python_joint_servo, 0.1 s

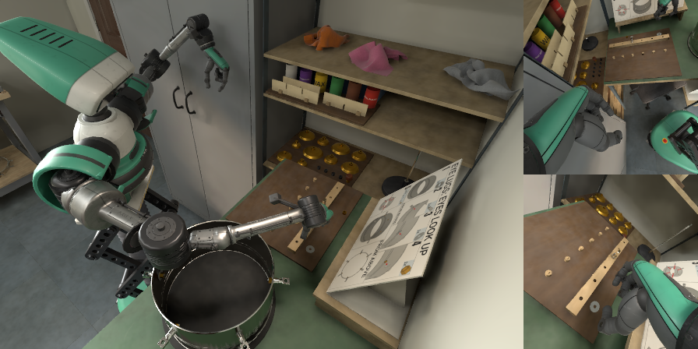R joints 90 39 -88 56 116 -66 -49, 619 -217 120, -4 0 -100, 49 87 -2, 24, tips 16 20 107, 17 73 108, 6 44 74, -10 40 66, -21 40 59. L joints 92 88 -50 118 113 -99 31, 320 301 336, -29 -19 -94, -94 22 24, 17, tips 15 -25 125, 16 -69 125, 7 -44 74, -10 -40 66, -21 -39 60. Torso joints 343. Base. Camera 452 -741 833, 4 73 -68, 100 -5 0
right.servo_j([1.574, 0.680, -1.531, 0.973, 2.026, -1.157, -0.859])
right.gripper.move(0.024)
right.move_thumb(0.016, 0.020, 0.107)
right.move_index(0.017, 0.073, 0.108)
right.move_middle(0.006, 0.044, 0.074)
right.move_ring(-0.010, 0.040, 0.066)
right.move_little(-0.021, 0.040, 0.059)
left.servo_j([1.607, 1.537, -0.864, 2.065, 1.976, -1.720, 0.536])
left.gripper.move(0.017)
left.move_thumb(0.015, -0.025, 0.125)
left.move_index(0.016, -0.069, 0.125)
left.move_middle(0.007, -0.044, 0.074)
left.move_ring(-0.010, -0.040, 0.066)
left.move_little(-0.021, -0.039, 0.060)
torso.move(0.343)
base.move(0.000, 0.000, 0.000)

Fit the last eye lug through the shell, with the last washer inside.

right.servo_j([1.497, 0.578, -1.503, 0.774, 2.032, -1.146, -0.989])
right.move_index(0.017, 0.074, 0.108)
right.move_middle(0.006, 0.044, 0.075)
right.move_little(-0.021, 0.040, 0.060)
left.servo_j([1.608, 1.538, -0.864, 2.066, 1.978, -1.720, 0.537])
left.gripper.move(0.016)
left.move_index(0.015, -0.069, 0.125)
